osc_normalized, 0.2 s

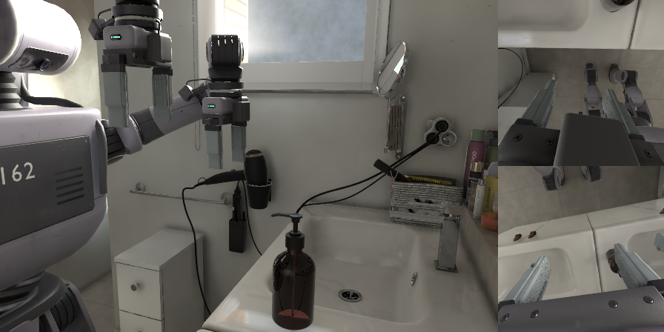R 341 20 1221, 0 0 -100, 0 100 0, 94. L 385 229 1125, 2 1 -100, -17 -99 -2, 71. Camera 699 -454 1258, -36 91 -19, 93 37 1

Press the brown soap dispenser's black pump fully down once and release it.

[0.000, 0.000, 0.000, 0.000, 0.000, 0.000, -1.00, 0.214, -0.129, 0.033, -0.008, -0.045, -0.045, 0.02]
